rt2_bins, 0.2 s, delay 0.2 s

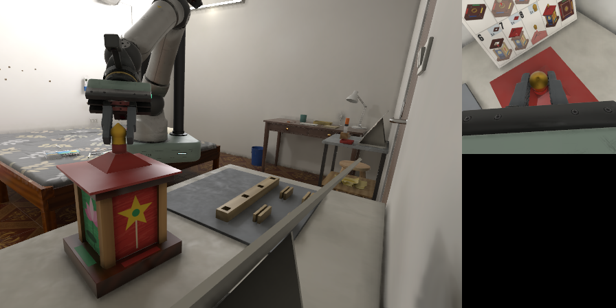R 682 -141 233, 76 -9 -65, -12 -99 0, 25. Base. Camera 1138 -149 320, -87 44 -25, 43 90 7

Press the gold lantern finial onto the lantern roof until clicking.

0 128 128 134 128 128 128 255 128 128 128
